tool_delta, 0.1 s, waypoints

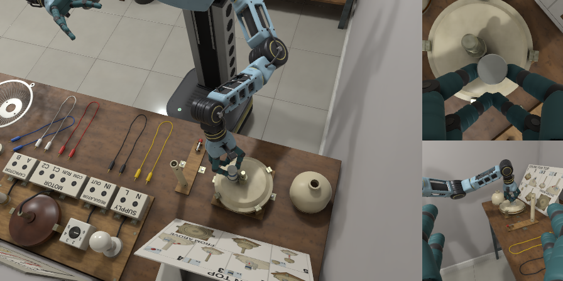R -468 694 803, 83 7 -56, -56 13 -82, 112, tips 19 -66 131, 19 66 131, -19 66 131, -19 -66 131. L -39 924 386, 18 93 -30, -86 0 -51, 22, tips 19 19 130, 19 -19 131, -19 -5 130, -19 5 130. Base. Camera 1852, -9 89 45, 100 10 0

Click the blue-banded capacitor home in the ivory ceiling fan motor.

R500500500500500500500 L495500513500501501485t500475488i500539476m500533474r500467474 B500500500
